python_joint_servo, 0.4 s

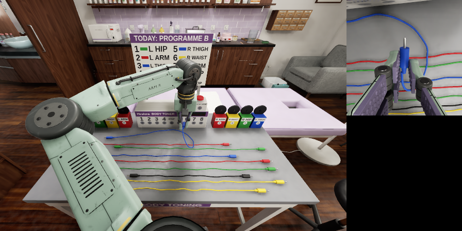R joints -52 108 76 110 -110 -95 -55, 672 -49 115, 4 0 -100, -11 -99 0, 11. Torso joints 591. Base. Head 0 39. Camera 242 0 512, 78 0 -63, 0 -100 0
arm.servo_j([-0.915, 1.892, 1.334, 1.920, -1.922, -1.650, -0.955])
arm.gripper.move(0.011)
torso.move(0.591)
base.move(0.000, 0.000, 0.000)
head.move(-0.001, 0.680)

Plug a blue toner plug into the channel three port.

arm.servo_j([-1.140, 1.817, 1.364, 1.905, -1.851, -1.654, -0.796])
arm.gripper.move(0.000)
